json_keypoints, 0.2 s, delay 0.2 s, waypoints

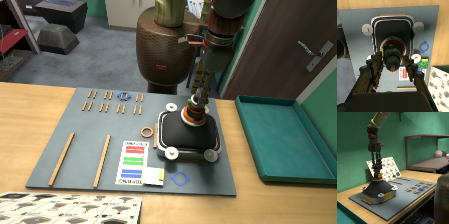R 619 177 1025, -1 -1 -100, 99 13 -1, 50. Base. Camera 1040 96 1400, -66 -1 -75, -13 99 10
{"arm": {"points": [620.7, 177.9, 1144.6, 584.6, 172.6, 1025.0, 654.3, 181.9, 1024.2]}, "base": [0.0, 0.0, 0.000]}

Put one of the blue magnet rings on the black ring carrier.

{"arm": {"points": [620.8, 176.2, 1159.9, 585.3, 172.6, 1040.0, 654.9, 182.0, 1039.7]}, "base": [0.6, 0.1, 0.000]}
